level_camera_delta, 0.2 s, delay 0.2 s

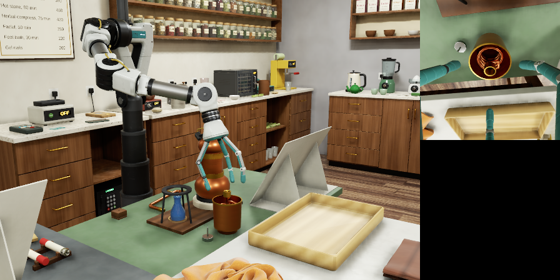R 52 403 1282, 23 95 -23, 94 -16 29, 119, tips 0 -66 200, 57 33 200, -57 33 200. Base. Camera 1292, 0 20 98, 100 1 0

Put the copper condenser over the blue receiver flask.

R499532500500500500489t500502500i498499500m502499500 B500500500
